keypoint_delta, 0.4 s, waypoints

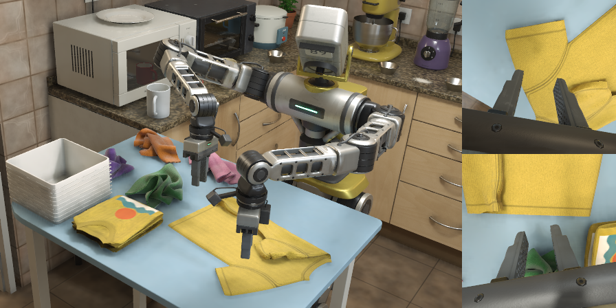R -39 806 1408, -1 99 -17, -46 -15 -87, 30. L 85 809 1113, 0 100 0, 14 0 99, 40. Base. Camera 906, 3 46 89, 100 -6 0

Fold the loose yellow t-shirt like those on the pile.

R500500500 L500500500 B515500497
